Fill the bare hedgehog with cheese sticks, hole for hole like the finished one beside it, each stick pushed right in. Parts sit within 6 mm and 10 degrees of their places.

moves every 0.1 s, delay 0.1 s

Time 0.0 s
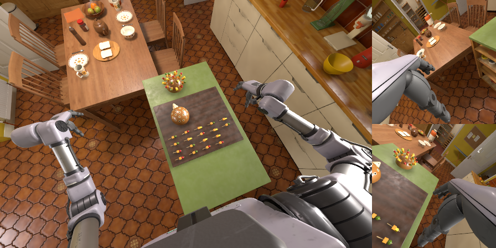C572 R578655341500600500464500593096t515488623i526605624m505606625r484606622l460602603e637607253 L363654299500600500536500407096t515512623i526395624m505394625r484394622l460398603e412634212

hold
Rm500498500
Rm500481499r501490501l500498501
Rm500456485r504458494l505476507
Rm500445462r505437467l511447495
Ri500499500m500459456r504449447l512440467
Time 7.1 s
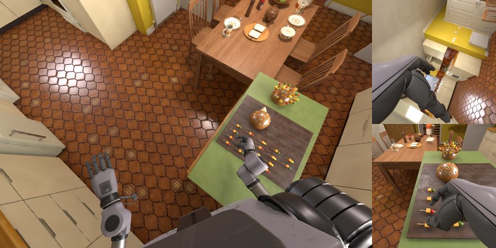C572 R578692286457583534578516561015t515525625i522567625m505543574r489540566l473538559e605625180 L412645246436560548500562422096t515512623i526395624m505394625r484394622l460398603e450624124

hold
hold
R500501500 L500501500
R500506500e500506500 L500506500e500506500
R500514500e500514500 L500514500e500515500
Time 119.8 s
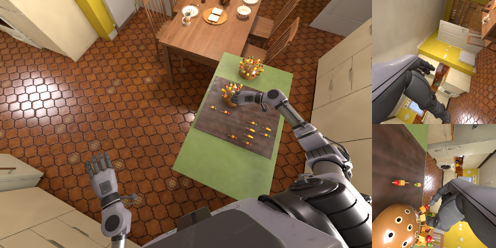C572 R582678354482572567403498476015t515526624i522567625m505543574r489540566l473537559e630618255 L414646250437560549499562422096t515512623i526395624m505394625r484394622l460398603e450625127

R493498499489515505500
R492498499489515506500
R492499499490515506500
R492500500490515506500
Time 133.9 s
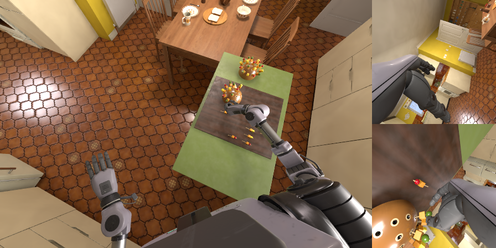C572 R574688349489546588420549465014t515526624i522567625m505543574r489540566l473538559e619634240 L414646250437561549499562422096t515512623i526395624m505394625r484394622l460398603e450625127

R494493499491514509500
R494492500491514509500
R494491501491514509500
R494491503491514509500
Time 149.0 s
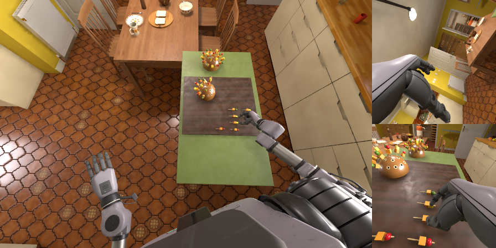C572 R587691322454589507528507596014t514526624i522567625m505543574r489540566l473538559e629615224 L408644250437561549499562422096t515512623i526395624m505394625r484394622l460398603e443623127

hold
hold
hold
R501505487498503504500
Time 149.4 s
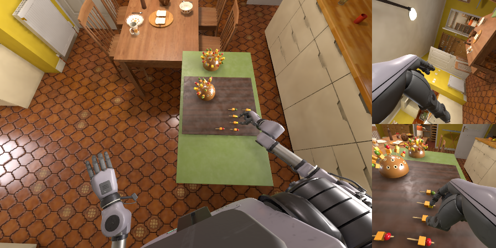C572 R586691322454589507528508596014t514526624i522567625m505543574r489540566l473538559e629615224 L408644250437561549499562422096t515512623i526395624m505394625r484394622l460398603e443623128

R501511474497506508500
R502514467497507509500
R501512470497507508500
R501507482498504505500
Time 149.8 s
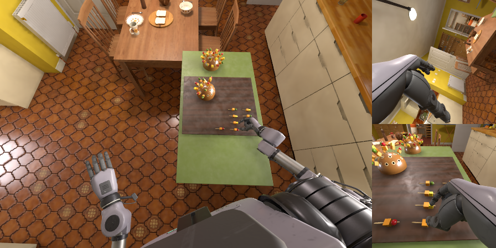C572 R587696309445583508536516592014t514526624i522567625m505543574r489540566l473538559e629613216 L407644250437561549499562422096t515512623i526395624m505394625r484394622l460398603e443623128

R500502495499501502500
hold
hold
R497507501
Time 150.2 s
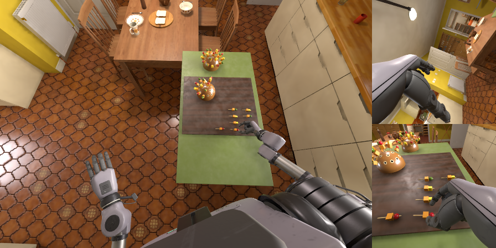C572 R587696308443582508537517591014t514526624i522567625m505543574r489540566l473538559e629613215 L407644250437560549499562422096t515512623i526395624m505394625r484394622l460398603e443623128

R494514501
R493515501500501500500
R494512501t501502500i500499500
R496507500t501506500i500496500
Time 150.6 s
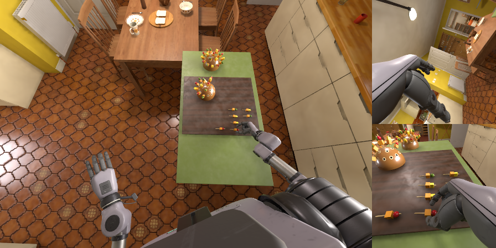C572 R584702309443582508538517591014t515526624i522567625m505543574r489540566l473538559e622621212 L408644250437560549499562422096t515512623i526395624m505394625r484394622l460398603e443623128

R499504500
R501502500t500505500i500496500
R500501500t500504500i500496500
R500502500t500504500i500496500
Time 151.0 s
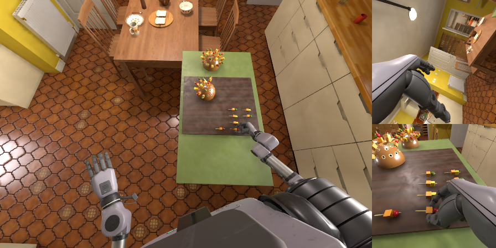C572 R584703308443582508538517591005t515533624i522562626m505543574r489540566l473538559e621622212 L408644250437560549499562422096t515512623i526395624m505394625r484394622l460398603e443623128

Rt500504500i500495500
Rt500505498i500496498
R500499499t501515494i499487494m500500497r500500498l500500498
R500495499t502524490i498478490r500500497
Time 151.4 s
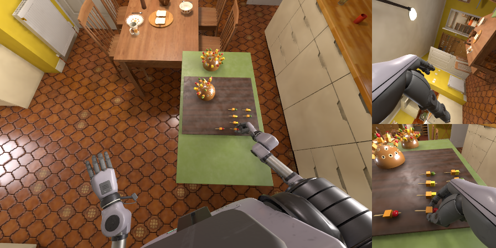C572 R584703308443582508538517591002t515535624i522560625m505543573r489540565l473538559e621622212 L407644250437560549499562422096t515512623i526395624m505394625r484394622l460398603e443623128

R499490501500499500500t503518493i499483493m500500497l500500497
R498486508500498498500t503509497i499491497m500500497r500500497
R495483516500497497500t505509498m500500497r500500497l500500498
R493482525500495495500i499491497m500500497l500500498
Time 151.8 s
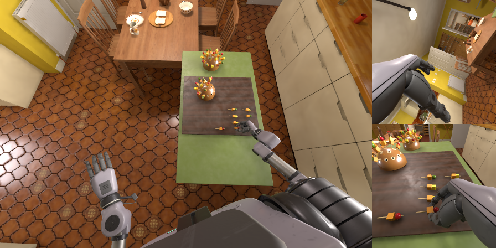C572 R583698312445583507536516592001t514536623i522559625m505543569r489540561l473538556e624619215 L407644250437561549499562422096t515512623i526395624m505394625r484394622l460398603e443622128

R491481532501493493500m500500497r500500497l500500498
R488482538502492492500
R486483542503491491500m500500497r500501497l500501498
R484484547504490491500
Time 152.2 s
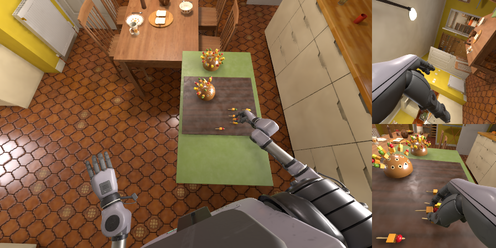C572 R578690328455589503526510596001t515535624i522560625m505544566r488541558l473538553e621625227 L407644250437560549499562422096t515512623i526395624m505394625r484394622l460398603e443623128

R484486549505490491500
R484489550504490490500t502511496i499489496m500501498r500501499l500501499
R484491550504490490500t503514495i499486495l500501499
R484493551504489490500t503517494i499484494r500501499
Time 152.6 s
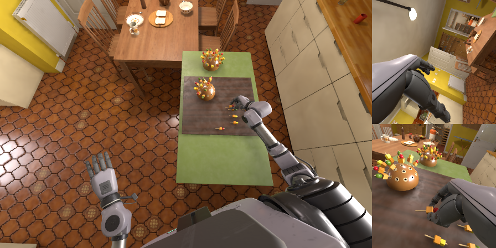C572 R572685350467594502511501599001t515536624i522560625m505544563r488542556l472539552e605636244 L407643250437560549499562422096t515512623i526395624m505394625r484394622l460398603e443623128

R484495550504489489500t503519493i498481492r500501499l500501499
R482495552504488489500t504521491i498479490
R481496551503488489500t505523490i498477489
R482497550503489490500
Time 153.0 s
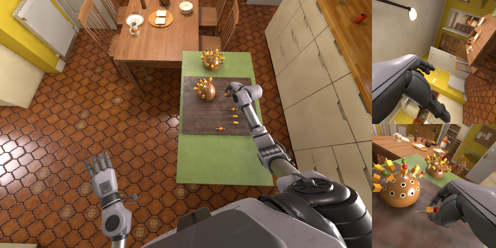C572 R565684372482598502493497600000t514537623i522559625m505545563r488543555l472540551e585638266 L408644250437560549499562422096t515512623i526395624m505394625r484394622l460398603e443623128

R483499547503489490500
R483501542503490491500
R484502537503491492500
R486504529502493493500
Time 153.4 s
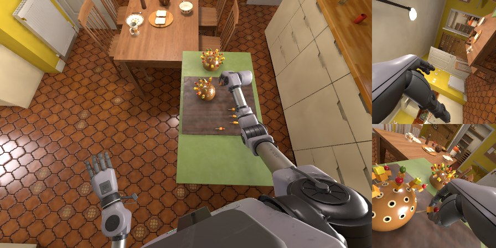C572 R557684391494600504477495597000t513537623i522559625m505545563r488543555l472540551e568630285 L407644250437560549499562422096t515512623i526395624m505394625r484394622l460398603e443623128

R488504521502495494500
R493503511
R498502503t506519492i498480491
Rt506512496i499487495m500501499
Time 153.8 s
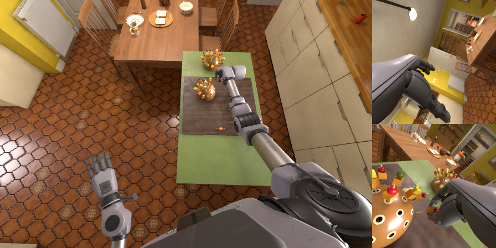C572 R554685396499600505472495596000t514537623i522559625m505545563r488543555l472540551e561624292 L408644250437560549499562422096t515512623i526395624m505394625r484394622l460398603e443623127

R500500500500500500500t505508497i499491496
hold
hold
R499500499501502501500t502510497i499490497
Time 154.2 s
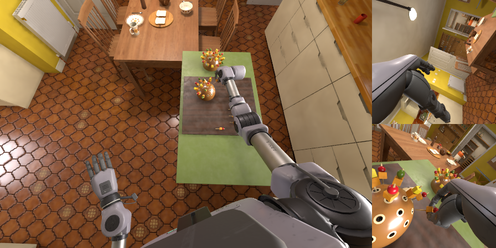C572 R554685396499600505472495596002t516535623i522560624m505545562r488543555l472540551e561624292 L407644250437560549499562422096t515512623i526395624m505394625r484394622l460398603e443623128

R498500499502503502500
R497502498502502501500
R497503498
R496503497
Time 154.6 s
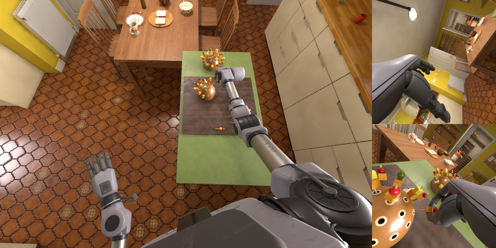C572 R553686396497600507475493596002t516535624i522559625m505545562r488543555l472540551e561626290 L407644250437561549499562422096t515512623i526395624m505394625r484394622l460398603e443623128

R496503497
R497504497
Rt502513496i499487495m500500501
Rt502515495i499485494
